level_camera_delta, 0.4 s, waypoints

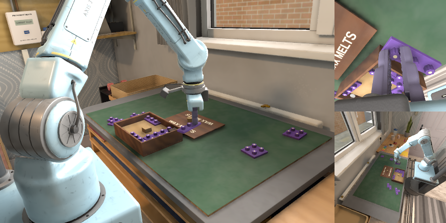R 60 330 765, 0 100 1, -2 1 -100, 12. Base. Camera 431, -3 37 93, 100 8 0

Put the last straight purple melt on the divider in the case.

R402505562500515501498 B500500500
